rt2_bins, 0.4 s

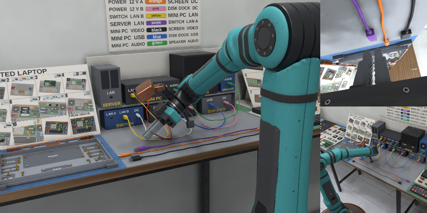R 554 86 52, 7 77 -63, -100 9 0, 6. Camera -426 499 415, 88 -42 -24, -44 -90 -4

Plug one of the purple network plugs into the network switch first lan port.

0 128 128 126 128 128 128 201
